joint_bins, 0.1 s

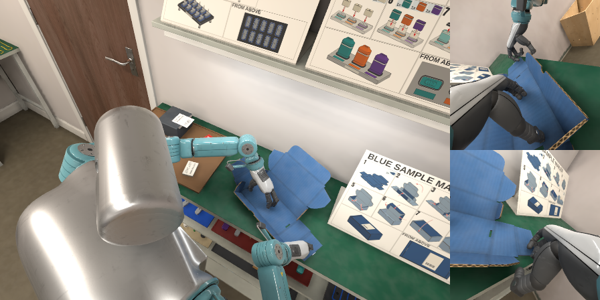R joints 20 37 -42 127 -6 -93 91, 445 -213 832, 23 15 -96, 78 -62 9, 30, tips 16 16 107, 16 78 107, 6 43 74. L joints 62 12 -58 70 77 -70 -49, 518 -7 846, 1 -1 -100, 1 100 -1, 81, tips 14 3 124, 21 -92 126, 4 -94 125. Torso joints 292. Base. Camera 17 -292 1741, 48 46 -75, 72 -69 3

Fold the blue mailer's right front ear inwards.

130 123 126 126 126 125 127 80 128 128 128 128 128 128 128 128 128 128 128 128 128 128 128 128 177 128 128 128 128 128 128 128 128 128 128 128 128 128
